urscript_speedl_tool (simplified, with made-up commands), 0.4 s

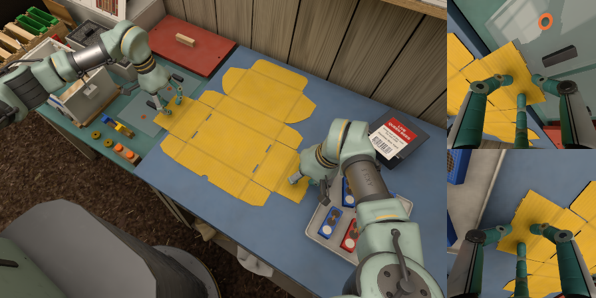R 180 705 284, -14 99 10, -82 -17 54, 35, tips 0 -27 147, 22 12 147, -21 12 147. L -208 707 537, 23 96 -15, -80 28 53, 36, tips 0 28 148, 22 -12 147, -22 -12 147. Base. Camera 1524, -5 88 47, 100 5 0

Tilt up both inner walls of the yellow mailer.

right: speedl(in_tool([0.000, 0.004, -0.022, 0.01, 0.00, 0.00]), a=5)
right: rq_move(193)
right: set_thumb([0.000, 0.002, 0.001])
right: set_index([0.000, 0.000, 0.000])
right: set_middle([0.000, 0.000, 0.000])
left: speedl(in_tool([-0.002, -0.007, -0.021, 0.00, 0.00, 0.00]), a=5)
left: rq_move(194)
left: set_thumb([0.000, -0.006, -0.002])
left: set_index([0.000, 0.000, 0.000])
left: set_middle([0.000, 0.000, 0.000])
set_base([0.000, 0.000, 0.000])
